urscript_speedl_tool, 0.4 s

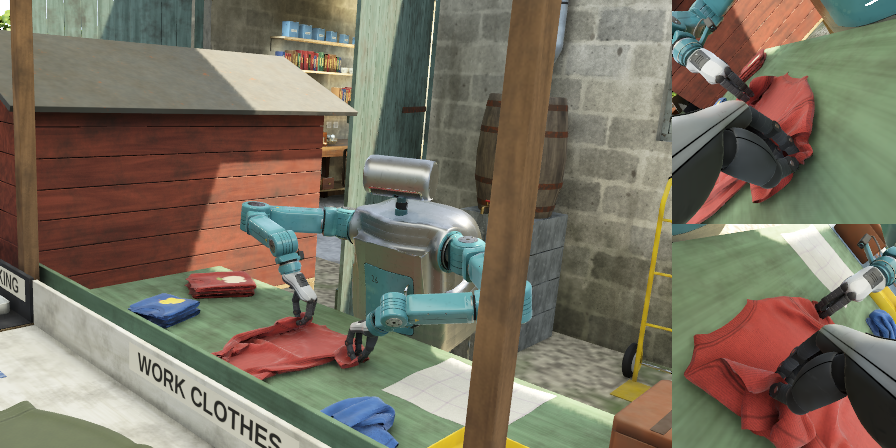R -62 669 1842, -14 98 12, 74 19 -65, 0, tips 16 42 122, 20 56 125, 4 54 123. L 105 704 1672, -9 99 13, 59 16 -79, 0, tips 17 -44 122, 25 -56 125, 5 -53 123. Base. Camera 718, 1 20 98, 100 -6 0

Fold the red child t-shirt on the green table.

speedl(in_tool([0.001, 0.028, 0.039, 0.15, 0.00, 0.00]), a=5) # right
rq_move(255) # right
set_thumb([0.000, 0.000, 0.000]) # right
set_index([0.000, 0.000, 0.000]) # right
set_middle([0.000, 0.000, 0.000]) # right
speedl(in_tool([0.000, 0.000, 0.000, 0.00, 0.00, 0.00]), a=5) # left
rq_move(255) # left
set_thumb([0.000, 0.000, 0.000]) # left
set_index([0.000, 0.000, 0.000]) # left
set_middle([0.000, 0.000, 0.000]) # left
set_base([0.000, 0.000, 0.000])
